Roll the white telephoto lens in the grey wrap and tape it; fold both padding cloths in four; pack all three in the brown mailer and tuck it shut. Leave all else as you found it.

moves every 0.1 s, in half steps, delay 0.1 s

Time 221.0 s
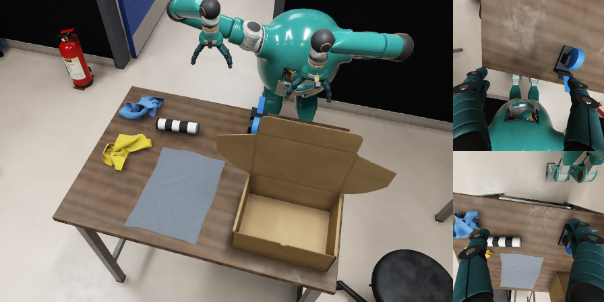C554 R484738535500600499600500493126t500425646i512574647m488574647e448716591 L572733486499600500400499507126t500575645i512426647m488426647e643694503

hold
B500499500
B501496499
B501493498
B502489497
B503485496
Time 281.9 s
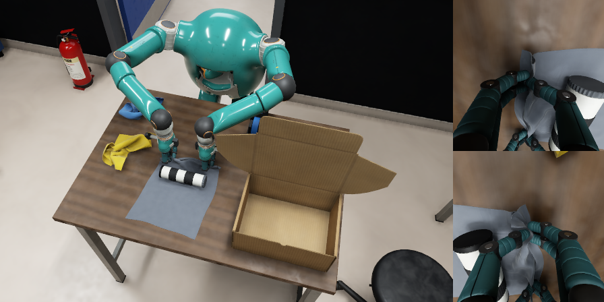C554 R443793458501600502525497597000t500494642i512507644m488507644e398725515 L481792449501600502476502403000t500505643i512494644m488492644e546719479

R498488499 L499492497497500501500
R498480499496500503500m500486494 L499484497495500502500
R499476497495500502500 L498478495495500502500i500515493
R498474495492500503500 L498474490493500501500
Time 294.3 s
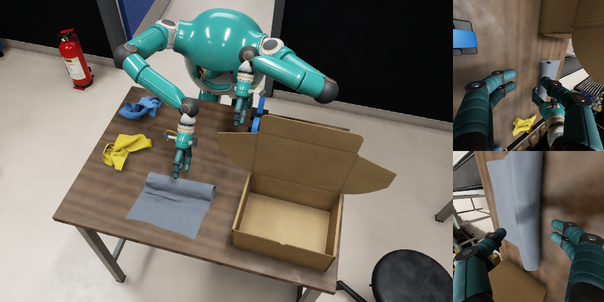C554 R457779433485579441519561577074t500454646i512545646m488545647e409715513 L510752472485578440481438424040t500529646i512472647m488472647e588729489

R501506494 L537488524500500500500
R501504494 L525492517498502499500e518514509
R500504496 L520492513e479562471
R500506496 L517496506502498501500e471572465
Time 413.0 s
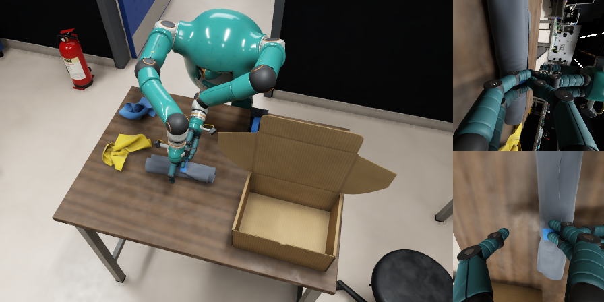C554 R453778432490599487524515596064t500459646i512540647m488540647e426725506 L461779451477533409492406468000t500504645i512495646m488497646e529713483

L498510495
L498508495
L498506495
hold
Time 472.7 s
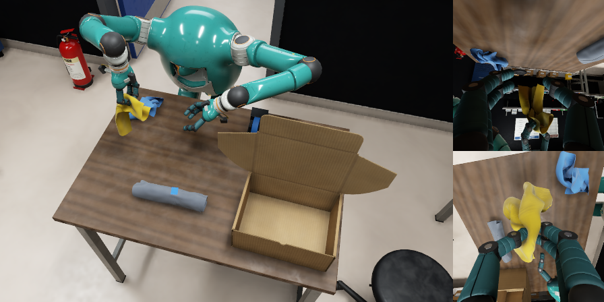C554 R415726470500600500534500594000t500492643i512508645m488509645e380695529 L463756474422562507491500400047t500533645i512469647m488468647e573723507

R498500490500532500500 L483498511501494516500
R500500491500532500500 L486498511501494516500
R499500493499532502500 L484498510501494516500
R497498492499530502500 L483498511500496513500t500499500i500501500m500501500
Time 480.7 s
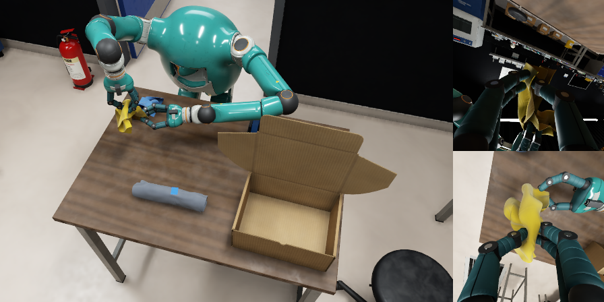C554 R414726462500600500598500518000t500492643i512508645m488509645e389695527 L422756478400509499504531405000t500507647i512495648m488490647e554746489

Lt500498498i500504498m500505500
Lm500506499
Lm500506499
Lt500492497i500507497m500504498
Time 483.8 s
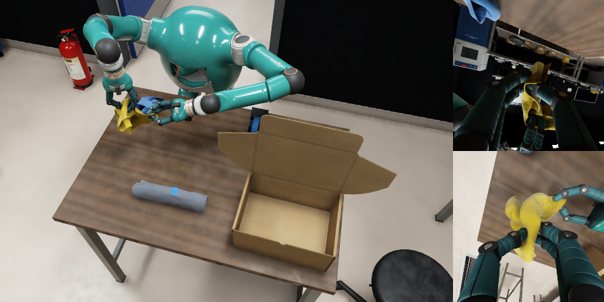C554 R412726463500600500597500523000t500492643i512508645m488509645e386694528 L430751476406533505502521402000t500502644i512497647m488495647e556724493

R497504505500494500500 L522476493487508473500
R497502505500492500500 L520476492485508472500
R498502504498492499500 L518474491482506473500
R500502504497492501500 L517474493482506475500e484454514
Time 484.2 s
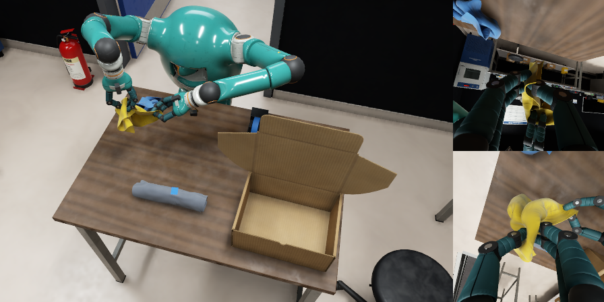C554 R412727464500600500596500528000t500492643i512508645m488509645e384694528 L435746474415552506500511401000t500502644i512497647m488495647e555713496

R499502506497492501500 L515472492482506475500e485452517
R499502506499492502500 L514472494482506475500t500478486e479456514
R497502505499492502500 L513472493482506475500e478462511
R499502506498492499500 L513474493482506475500e478468509
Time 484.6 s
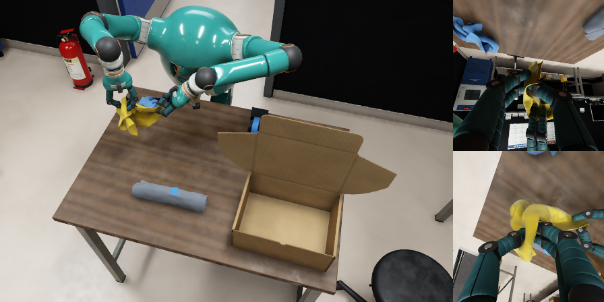C554 R411727465499600498594502535000t500492643i512508645m488509645e382694530 L439740473428569501496497400000t500501644i512496647m488495647e551703500

R499502506498492499500 L510472494482506475500e475474505
R499504506497492501500 L506474496482504475500e475482501
R499504506497492501500 L506476496479502476500e476486499
R499502506497492501500 L506476496478498477500m500521488e477484502
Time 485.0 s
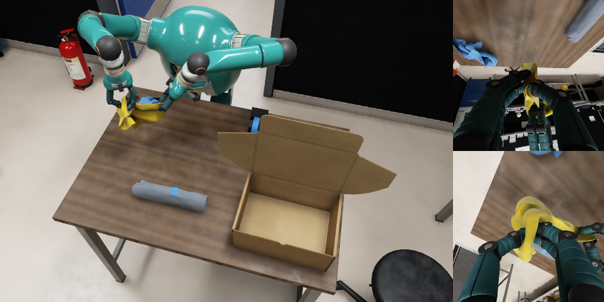C554 R411728467499600496591502540000t500492643i512508645m488509645e379693531 L441735471442581493490484402000t500501643i512496647m488494647e546698501

R499502506499492502500 L505476496477496479500e476482503
R498502508499490502500 L505476496477494479500e474482502
R499504506497492501500 L503478499479496480500e473486500
R497504505498492499500 L501482498481496484500e475492496
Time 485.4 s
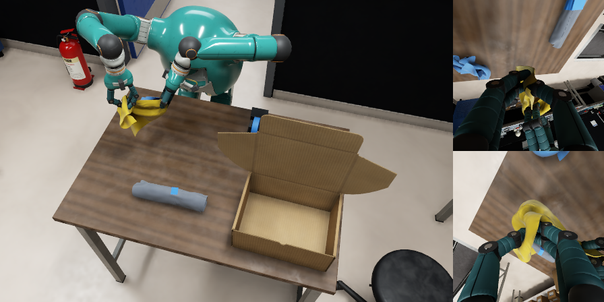C554 R411728468498600494589504546000t500492643i512508645m488509645e377693532 L443730470455587477490469405000t500501643i512496648m488494647e541694501

R497502505500494500500 L501488498485496486500e479494498
R498502504499496502500 L501488498488498489500e480494499
R501502503499496502500 L500490500491498491500e486498497
R499500502 L500494500495498493500e488500496
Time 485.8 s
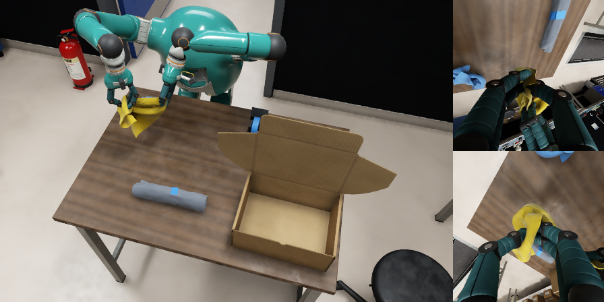C554 R411729469498600493587505549000t500492643i512508645m488509645e375693533 L443727470464587468488461408000t500500643i512496648m488494647e536693500

L500498500497500496500
L501500498498500499500
hold
hold
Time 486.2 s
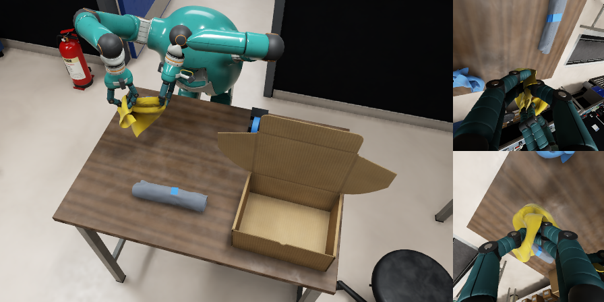C554 R411729469498600493586505550000t500492643i512508645m488509645e375693533 L443726470467588465488459410000t500500643i512496648m488494647e535693500

hold
hold
hold
hold
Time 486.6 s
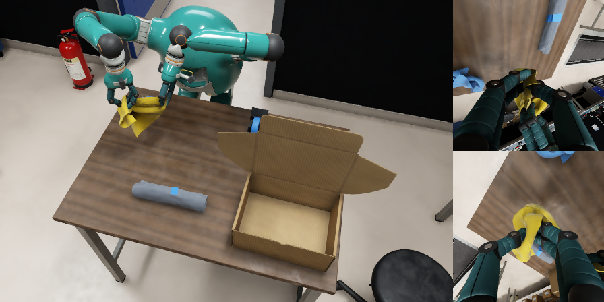C554 R411729469498600493586505550000t500492643i512508645m488509645e375693533 L443726470467588465488459410000t500500643i512496648m488494647e535693500

hold
hold
Rt500515492i500488494m500487494
Rt500499499i500502499m500501499
Rt500482502i500517501m500516501
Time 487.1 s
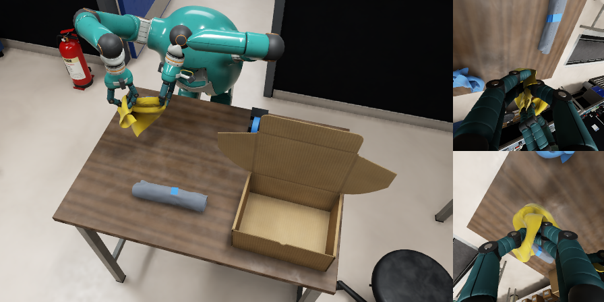C554 R411729469498600493586505550000t500492643i512508645m488509645e375693533 L443726470467588465488459410000t500500643i512496648m488494647e535693500

Rt500477503i500521502m500521502
Rt500478503i500521502m500520502
Rt500489501i500511501m500511501
Ri500504500m500504500
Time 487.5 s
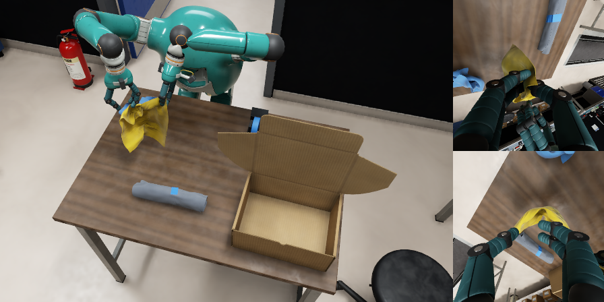C554 R411729469498600493586505550031t500476645i512524646m488523647e375693533 L443726470467588465488459410000t500500643i512496648m488494647e535693500

hold
Ri500499500
hold
hold
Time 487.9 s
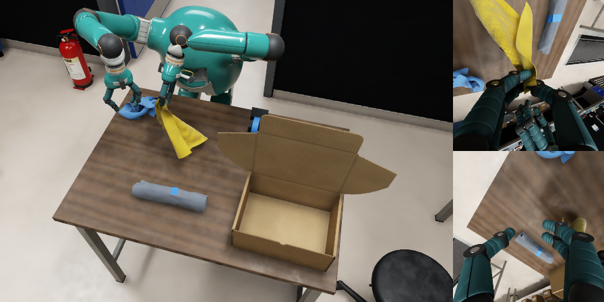C554 R411729469498600493586505550044t500469646i512530647m488530647e375693533 L443726470467588465488459409000t500500643i512496648m488494647e535693500

hold
hold
hold
hold
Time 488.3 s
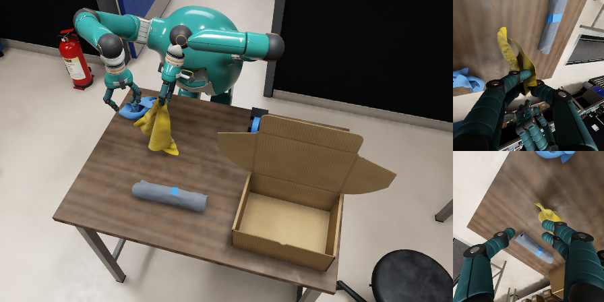C554 R411729469498600493586505550044t500469646i512530647m488530647e375693533 L443726470467588465488459410000t500500643i512496648m488494647e535693500

hold
hold
hold
hold
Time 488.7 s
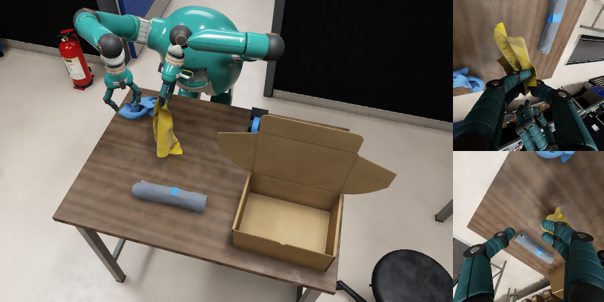C554 R411729469498600493586505550044t500469646i512530647m488530647e375693533 L443726470467588465488459410000t500500643i512496648m488494647e535693500

hold
hold
hold
hold
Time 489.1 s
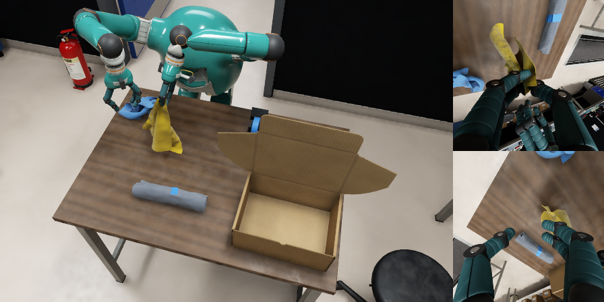C554 R411729469498600493586505550044t500469646i512530647m488530647e375693533 L443726470467588465488459410000t500500643i512496648m488494647e535693500

hold
hold
hold
hold
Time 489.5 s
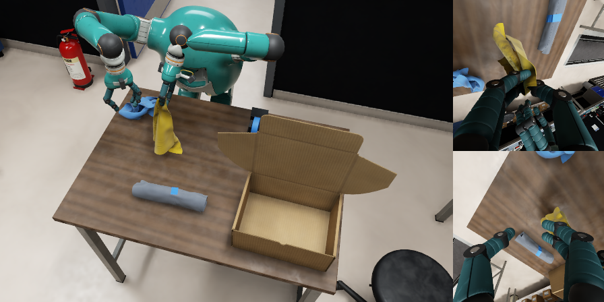C554 R411729469498600493586505550044t500469646i512530647m488530647e375693533 L443726470467588465488459410000t500500643i512496648m488494647e535693500

hold
hold
hold
R496500503498496499500 L500498500
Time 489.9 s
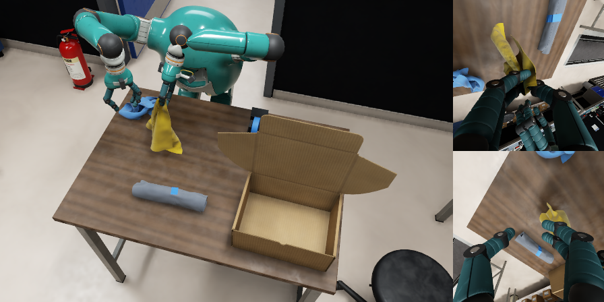C554 R411729469498600493586505550044t500469646i512530647m488530647e375693533 L443726470467588465488459410000t500500643i512496648m488494647e535693500

R493502505496494498500 L500494500498500499500e496504495
R489502508497492496500 L500490500496500498500e493508492
R484502510496488495500 L500488500495500497500e492506494
R482504513496484495500 L502484501493498496500e490500497
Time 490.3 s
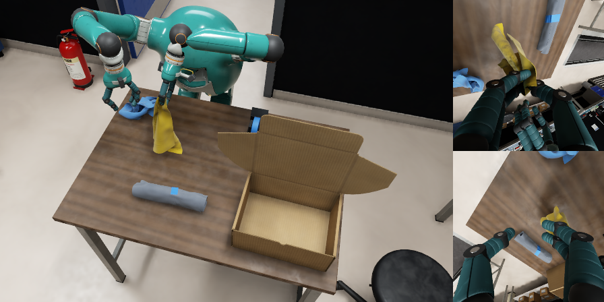C554 R409729470500600492584505554044t500469646i512530647m488530647e372693535 L444725470467587464488458410000t500500643i512496648m488494647e534694499

R480504517495482493500 L502482501494498495500e489498499
R481506519492482489500 L500480500494498495500e487498498
R483510520489482486500 L500480500491498495500e489498499
R485514521488482485500 L500478500491500495500e490496502
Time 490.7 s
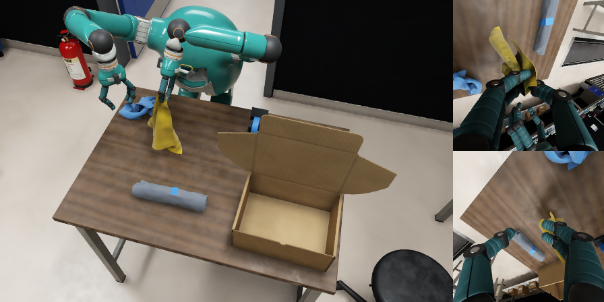C554 R405730473506599487577503564044t500469646i512530647m488530647e363695540 L444721470470587460487455412000t500500643i512496648m488494647e532694499

R487516520486484484500 L502480501491500495500e488496501
R487516520487484482500 L501480503491498495500e489498499
R489518521487482482500 L502482501491498495500e489498499
R490522520487482482500 L500482500491498495500
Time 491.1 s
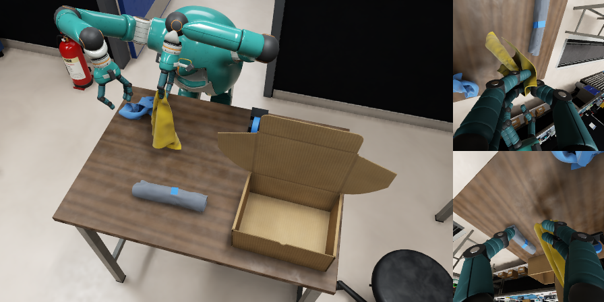C554 R403733477518596480570502572044t500469646i512530647m488530647e350700548 L444717470473585454486450415000t500500643i512496648m488494647e530693499

R493522519487484482500 L500482500491500495500
R493522519487484482500 L500482500491500495500
R495522518487484482500 L500484500491498495500
R498524517486488479500 L500486500491498495500
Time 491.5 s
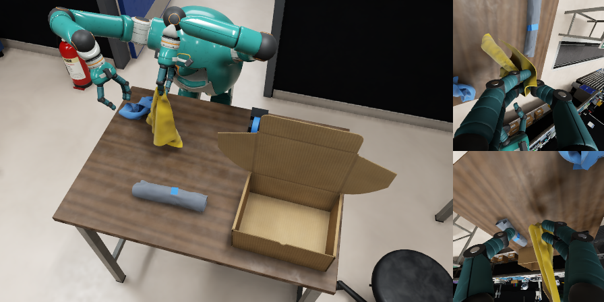C554 R401738481535589473559501581044t500469646i512530647m488530647e340706556 L444713470476582448485444418000t500500643i512496648m488494647e528691500

R499522515486494479500 L500486500491500495500
R499522515487498477500 L500484500492500498500
R502522514485500477500 L500484500492500498500
R503524515485502477500 L499486502492500498500
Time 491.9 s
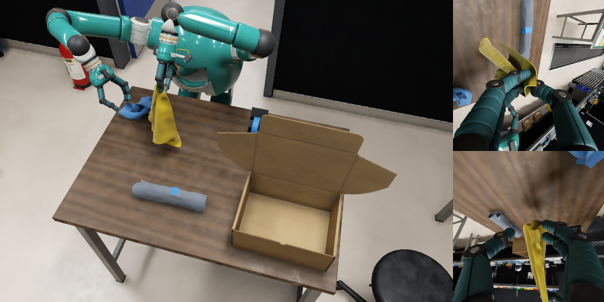C554 R401743485550580466554501584044t500469646i512530647m488530647e333713565 L444710470479579443484440422000t500500643i512496648m488494647e527689501

R503524515485500477500 L499486502492500498500
R504524513485500477500 L500486500492500498500
R507524513486500475500 L500488500492500498500
R510526512486502475500 L500488500492498498500
